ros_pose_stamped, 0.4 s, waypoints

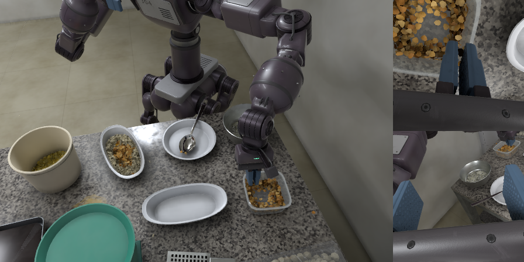R 456 98 1209, -1 100 -7, 99 0 -16, 94. L 662 676 896, 25 20 -95, 61 -79 0, 7. Camera 1116 799 1594, -55 -38 -74, -55 84 -2
right_pose: {position: {x: 0.4558, y: 0.0979, z: 1.2090}, orientation: {x: -0.553, y: -0.476, z: -0.442, w: 0.522}}
right_gripper: {position: 0.0940}
left_pose: {position: {x: 0.6623, y: 0.6762, z: 0.8958}, orientation: {x: -0.934, y: -0.318, z: -0.151, w: 0.054}}
left_gripper: {position: 0.0065}

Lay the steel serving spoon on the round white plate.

right_pose: {position: {x: 0.4559, y: 0.0977, z: 1.2091}, orientation: {x: -0.553, y: -0.476, z: -0.442, w: 0.522}}
left_pose: {position: {x: 0.6463, y: 0.7117, z: 0.8544}, orientation: {x: -0.921, y: -0.344, z: -0.171, w: 0.063}}
left_gripper: {position: 0.0082}
